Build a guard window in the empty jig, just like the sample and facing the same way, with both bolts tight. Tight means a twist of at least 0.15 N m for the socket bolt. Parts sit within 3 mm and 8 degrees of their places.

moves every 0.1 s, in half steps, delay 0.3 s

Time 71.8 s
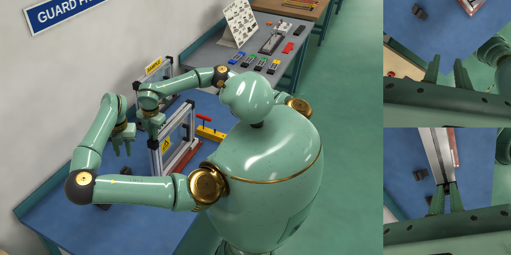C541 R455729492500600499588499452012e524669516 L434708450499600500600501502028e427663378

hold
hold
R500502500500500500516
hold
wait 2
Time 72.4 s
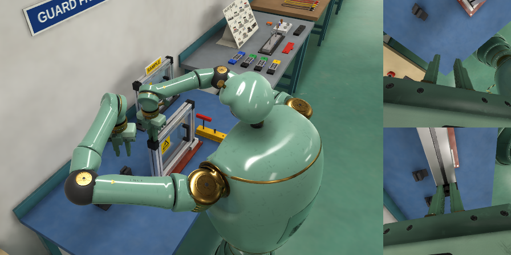C541 R456729492500600499588500452012e524669517 L434708450499600501600501502028e427663378

R503494500
R503484502
R511470511500504500500
R527460524500512500500
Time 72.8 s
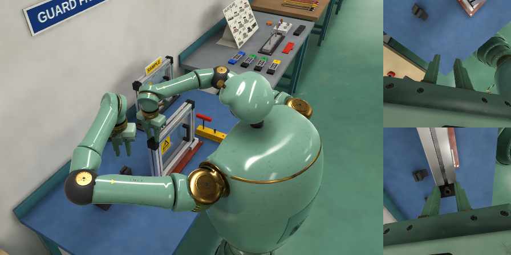C541 R456729492500600499588499452028e524669517 L434708450499600500600501502028e427663378

R545464540500518500500
R563476556501524498500
R576494565500526497500e569500571 L505502506
R584508568498522499500 L511506519500502500500
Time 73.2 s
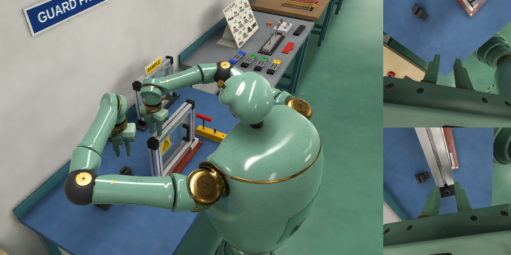C541 R461722497499600499584500445028e529664523 L434708450499600501600501502028e427663378

R585522569501520498500 L521512542500506500500
R584530565501518498500 L532518563500510500500
R585536564500518497500 L539526576500512500500
R582540564500516497500 L545530586500512500500
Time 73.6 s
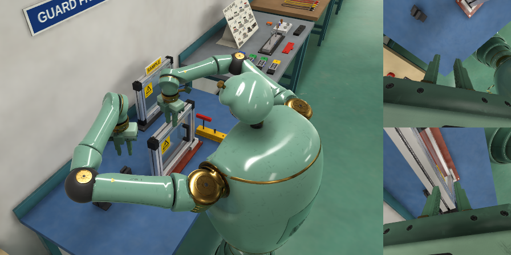C541 R479724512499600499573500432028e546665538 L437710455499600501600501500028e426663383

R580544563501514498500 L548530591502512501500
R577548560501514498500 L548530591502512501500
R576552562500516497500 L545528586502512501500
R573554562500516500500 L539526576502510501500
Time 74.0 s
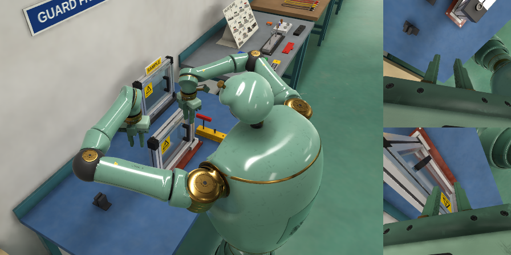C541 R497732525500600500564500423028e565670548 L447716473499600500600501491028e427664403

R570556563500516500500 L530520559503508500500
R568558563501516498500 L520512536501506498500
R562562561501518498500 L509504517
R558566563501520498500
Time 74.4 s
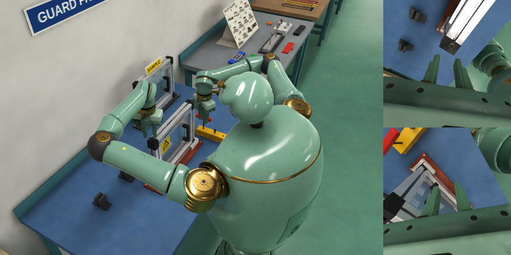C541 R513744539500600499554499416028e583676552 L456722490499600500598501483028e431667420

R551568565501522498500
R542570566500526500500 L501500498
R528574568502530501500
R513574568502532501500
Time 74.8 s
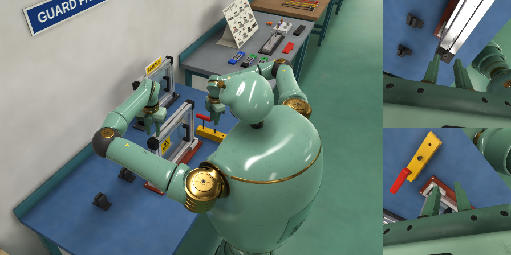C541 R526759553501600499541499409028e595684552 L457723492500600500598501481028e432667423

R498568562503534500500
R485556552503534500500
R478540538502526501500
R478522521502516501500
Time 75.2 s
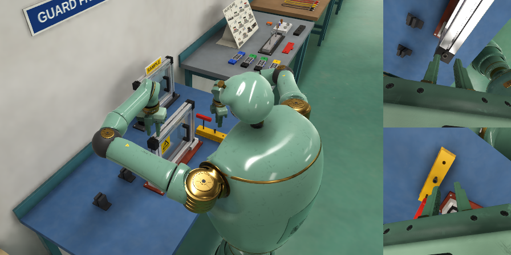C541 R530776567501600499518499402028e594692552 L457723492500600501598501481028e432667422

R485510509502510501500
hold
hold
hold
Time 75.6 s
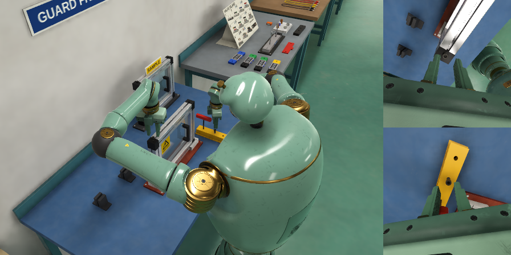C541 R527782573501600500503499400028e588696552 L457723492500600501598501481028e432667423

hold
hold
hold
R498498499
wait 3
R501502498 L500502500
R502508497 L497506500
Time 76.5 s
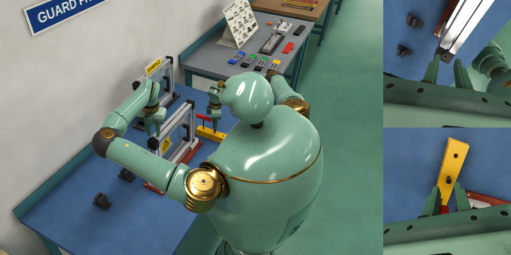C541 R526782573501600500503500400028e587696552 L457723492500600501598501481028e432667423

R505516497 L496512502
R505522497 L496518502
R504528495 L497522500
R502528497 L498520499
R501520498 L500516500
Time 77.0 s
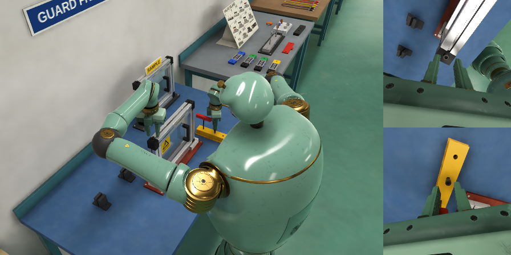C541 R527785573501600500503500400028e587698551 L456725492500600501598500481028e432669423

R501512498 L500510500
L501504498
R500500500500500500472 L501500498500500500472
hold
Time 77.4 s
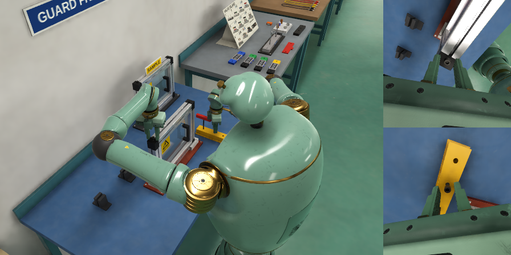C541 R527790572501600500503500400028e586701551 L456729493500600501598500481028e432671423

hold
hold
L501498498502508501500
R500492500 L500498500502548501500
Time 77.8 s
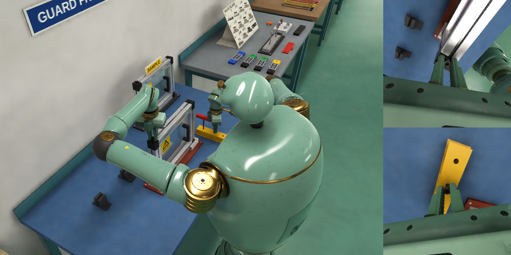C541 R527790572501600500503500400012e586701551 L456729493500600501598500481012e432671423

R501482498 L500498500500592500500e504480501
R501466498 L501498498500612500500
R501452498 L501498498502614501500
R501450498 L500498500502614501500
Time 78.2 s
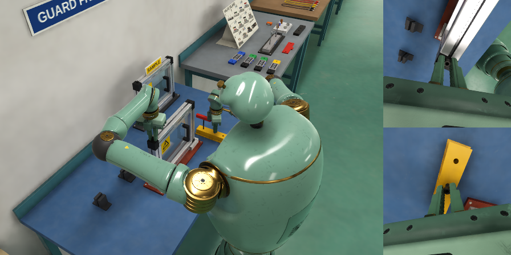C541 R527789572501600500503500400012e587700551 L456729493500600501590501457012e432669423

R500456500 L500498500500616500500
R500476500 L501498498501612498500
R501492498 L501498498501614498500
L501498498502614501500
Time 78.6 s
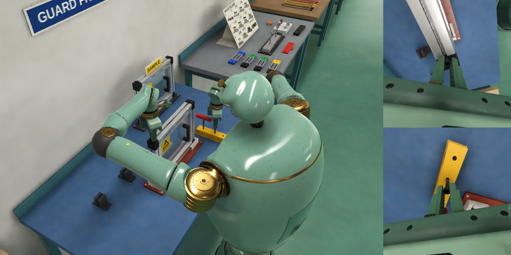C541 R527780572501600500503500400012e589694552 L456729492500600501525501403012e433666423

L503498500502614501500
L501498498501612498500
L500498500501612498500
L500498500503614500500
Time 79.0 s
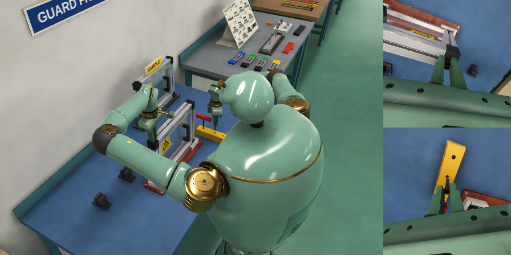C541 R527778572501600500503500400012e589694552 L456730492501600500441501419012e434663423

L501498498503616500500
L503498500501614498500
L501498498500614500500
L501498498503614500500
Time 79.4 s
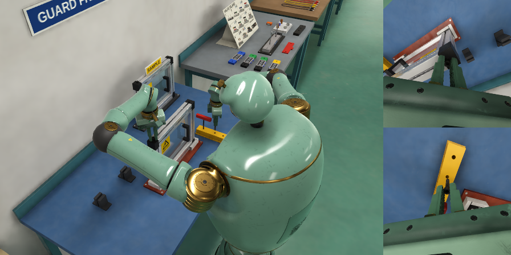C541 R527778572501600500503500400012e589694552 L456730492501600500400501493012e434662423

L501496498501614498500
L501496498500614500500
L500496500500614500500
L501496498500614500500
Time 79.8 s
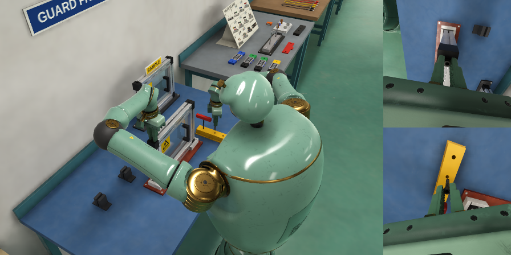C541 R527778572501600500503500400012e589694552 L456730492501600499431501572012e435660424

L501496498503614500500
L500496500503614500500
L500496500500614500500
L500496500500614500500
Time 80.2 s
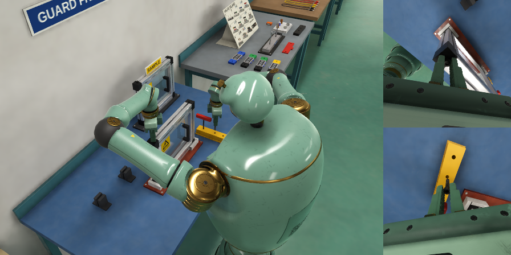C541 R527778572501600500503500400012e589694552 L456730492500600499511501599012e436658424

L501496498502606501500
L501496498502564501500
L500496500500522500500
hold
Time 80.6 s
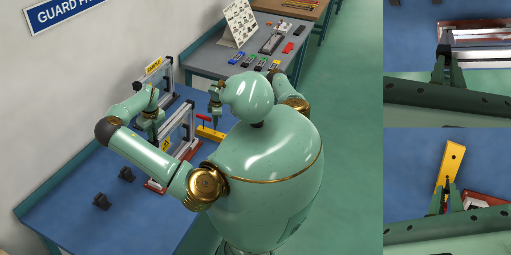C541 R527778572501600500503500400012e589694552 L456730492499600500583501555012e436657424

hold
hold
hold
hold
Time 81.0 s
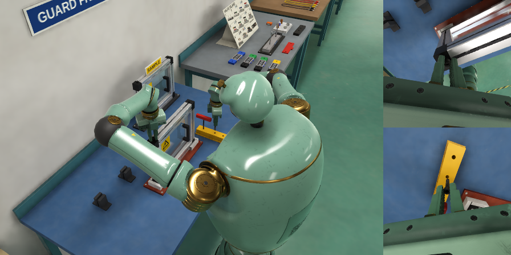C541 R527778572501600500503500400012e589694552 L456730492499600500592501538012e436657424

L502494501
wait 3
R502484497500490500500 L503494500500500500515
R505468494500478500500 L503494500500500500510
R507446491500464500500
R504426488500450500500 L500500497500492500500
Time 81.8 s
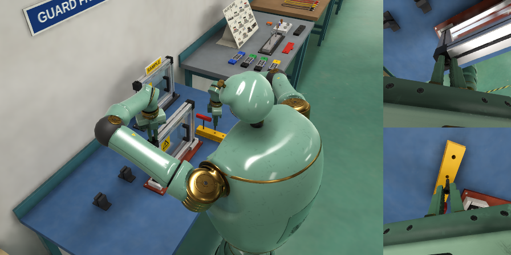C541 R527778572501600500504500400012e590693552 L456730493499600500592501538013e436657424

R498412486498442499500 L500500497500450500500
R490404487498436499500 L500500497500406500500
R480404487498436499500 L501500498500386500500
R471402488498434499500 L501500498500382500500
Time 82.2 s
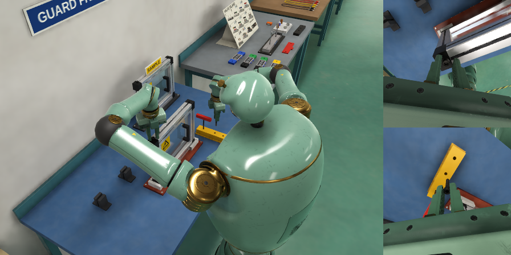C541 R528764570501600500535500406012e594685552 L456729493499600500589501546022e436657424

R463404489498434499500 L501500498500382500500
R457408490497436500500 L501500498500384500500
R453412489499434502500 L500498500498382499500e502498501
R450420486500436500500 L500498500498384499500
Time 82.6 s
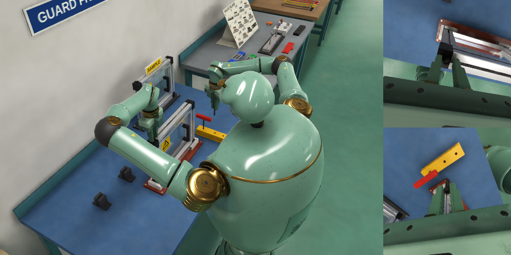C541 R523743568501600500575499434012e591674552 L456729493500600499524501597022e436658424

R445428485500434500500 L501498498499382502500
R442436483500434503500 L500500497499382502500
R443448479500436503500 L501500498500382500500
R444462477500436503500 L500498500500384500500
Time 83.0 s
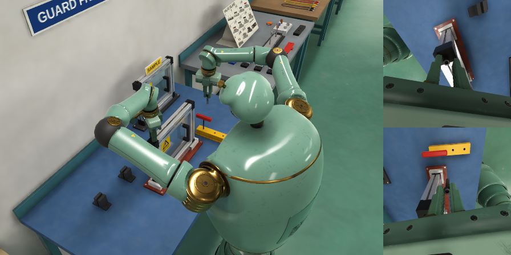C541 R512725566501600499598499478012e580664550 L456729493501600499439501579022e436659424

R448480472500440503500 L500498500500384500500
R455494470502446501500 L501500498500384500500
R468504475500458500500 L501500498499382502500
R481506482499474502500 L501498498497382500500
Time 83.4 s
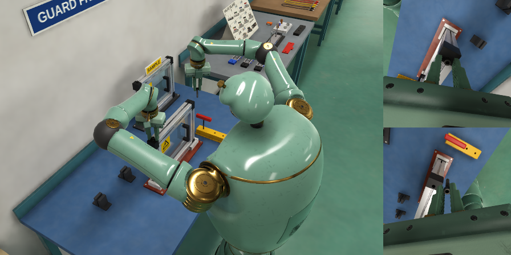C541 R499715562500600498596501527012e569659546 L456729493501600500400501502022e435661423

R493504492499488502500 L502498501500384500500
R500502497 L502500501500382500500
L501500498498382499500
R501498498502500501500 L500498497499384502500
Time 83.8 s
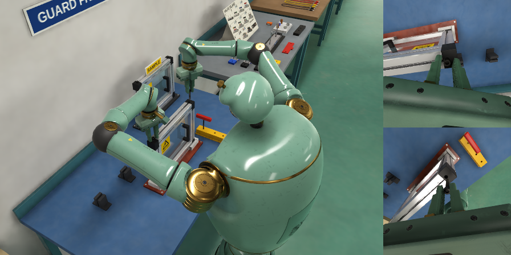C541 R493716557500600498585502552012e564659545 L456729493501600501436501423022e434663423

L501500498499384502500
R500498500500500500500 L500500500500390500500
L500498500500432500500
R501500498
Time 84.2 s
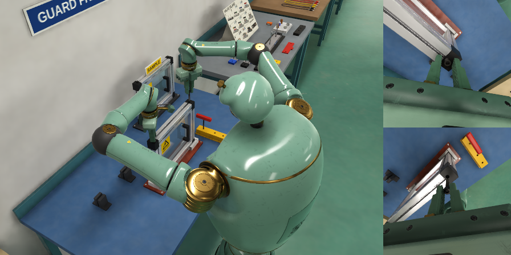C541 R493716557499600498585502553012e564659545 L456729493500600501521501402022e433665423

L501500498500498500500
hold
hold
hold
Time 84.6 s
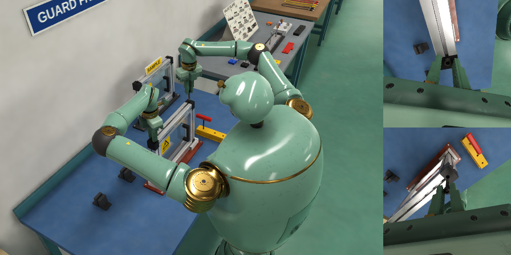C541 R492716557499600498585502553012e564659545 L456729493500600501558501419022e433666423

L500500500
hold
hold
L501500498
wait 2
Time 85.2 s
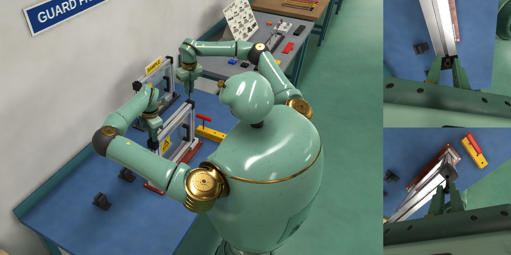C541 R493716557499600498585502553012e564659545 L456729493500600501558501419022e433666423

R500500500 L500500500500500500478
R500502500
R499506502
R499512502 L501500498500508500500
R499516502 L501500498500550500500
R500520500 L500498500500594500500
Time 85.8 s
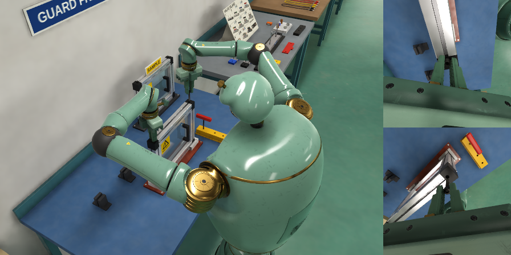C541 R492716557499600498585502553012e564660545 L456729493500600501558501419012e433666423

R501528498 L502498501500612500500
R500534500 L502498501500614500500
R500534500 L500498500503618500500
R500532500 L500498500503620500500
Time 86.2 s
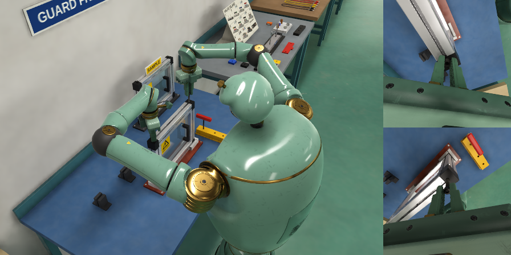C541 R492721557499600498585502553012e564663546 L456729493500600501514501401012e433665423

R500524500 L501498498503618500500
R503514500 L501498498503616500500
R503506500 L501498498500616500500
L502498501500618500500
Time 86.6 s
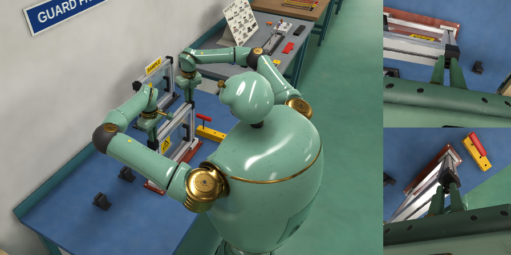C541 R492728557499600498585502553012e563666547 L456730493501600500431501428012e434662423

L502498501501616498500
L500498500503616500500
L500498500503616500500
L500498500500616500500
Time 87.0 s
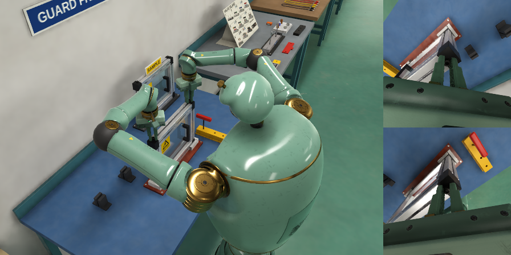C541 R492729557499600498585502553012e564667547 L456730493501600499400501509012e435661424

L500498500500616500500
L500498500503618500500
L500498500503618500500
L500498500500616500500
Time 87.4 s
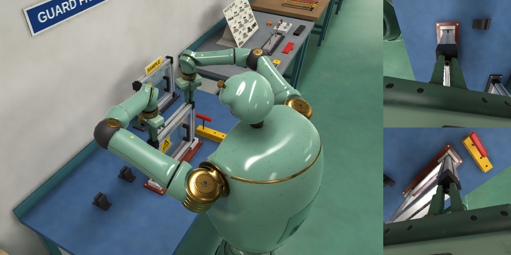C541 R492729557499600498585502553012e564667547 L456730493500600499444501583012e436659424

L500498500500618500500
L503498500502618501500
L503498500502616501500
L500496500500608500500
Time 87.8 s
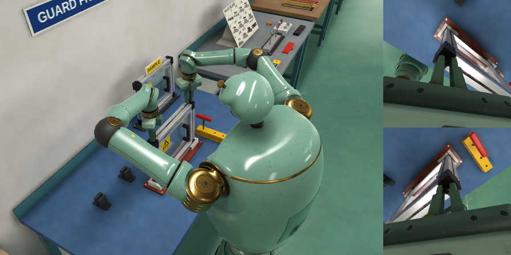C541 R492729557499600498585502553012e564667547 L456730493500600499531501595012e436658424

L500496500500568500500
hold
L500496500500504500500
hold
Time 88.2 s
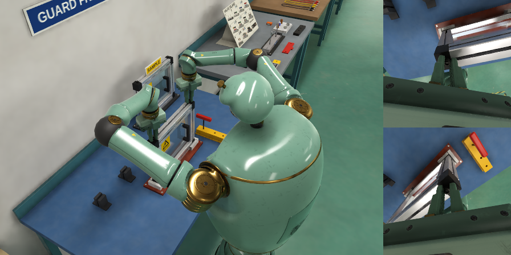C541 R492729557499600498585502553012e564667547 L456730492499600500591501542012e436657424

hold
hold
hold
L503496500
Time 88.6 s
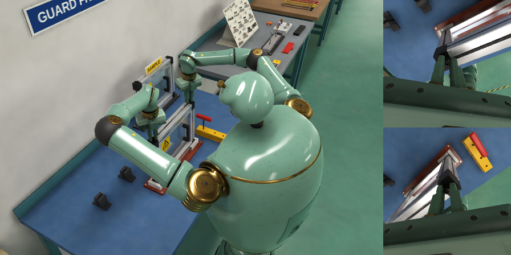C541 R492729557499600498585502553012e564667547 L456730493499600500592501538012e436657424

L503494500
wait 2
R501500498498548499500 L502494501502500501515
R501500498498596499500 L502494501502500501510
R501500498498610499500
R501500498497612498500 L501500498498490499500
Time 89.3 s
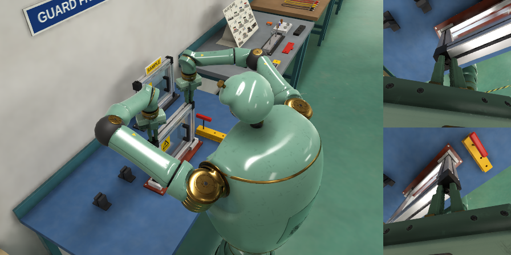C541 R492729557499600498588502548012e564667547 L456730493499600500592501538013e437657424

R501500498497612498500 L500500497498450499500
R501500498497614498500 L501500498500406500500
R500500497497612498500 L501500498500386500500
R500500497497614498500 L501500498500382500500
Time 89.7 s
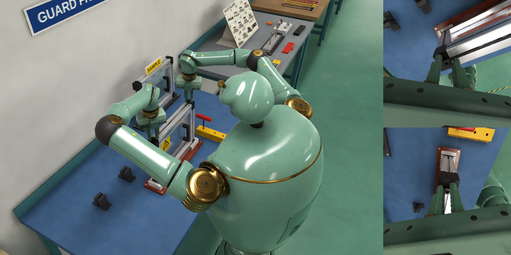C541 R492730557499600498594500467012e564669547 L456729493499600500589501546022e437657424

R498500499497612498500 L501498498500384500500
R500500500497612498500 L501498498500384500500
R501500498497612498500 L500500497498382499500
R501500498497612498500 L501500498498384499500
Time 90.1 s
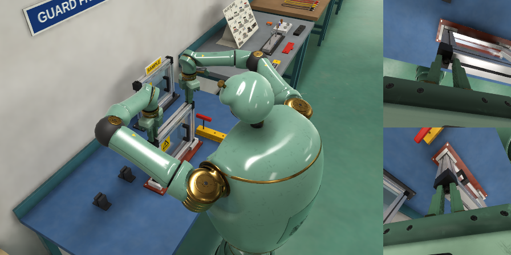C541 R492730557499600497535498406012e564671548 L456729493499600499524501597022e436658424

R500500500497614498500 L500500500500382500500
R500500500497614498500 L500500500499382502500e500500500
R500500500497614498500 L501500498499382502500
R500500500497612498500 L503498500500382500500
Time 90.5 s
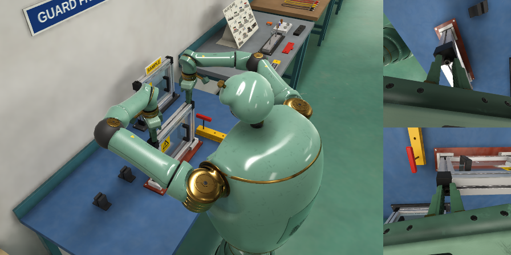C541 R492730557498600497452497412012e564673548 L456729493501600499439501579022e435660424

R500500500498612499500 L501498498500384500500
R501500498497612498500 L500500500500384500500
R503500500497612498500 L500500500500382500500
R502500501498612496500 L500500500497382500500
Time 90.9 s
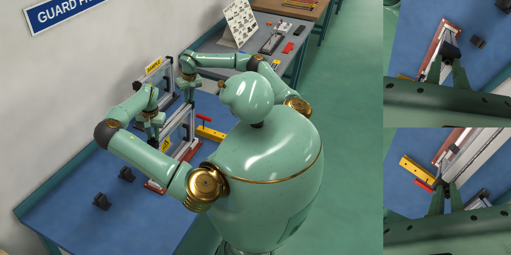C541 R492730557498600497402497479012e565676549 L456729493501600500400501501022e435661423

R500500500498614496500 L500498500497382500500
R501500498497614498500 L503500500500384500500
R501500498497612498500 L501500498500384500500
R501500498497612498500 L501498498499382502500
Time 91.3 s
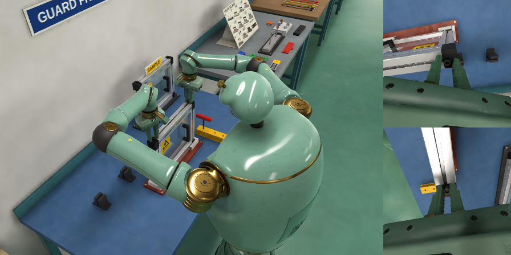C541 R492730557498600498421499561012e565679549 L456729493501600500437501422022e434663423

R501500498497612498500 L500500500499384502500
R503500500497604498500 L500500500500392500500
R501500498497566498500 L498498499500432500500
R501500498498522499500 L501498498500476500500
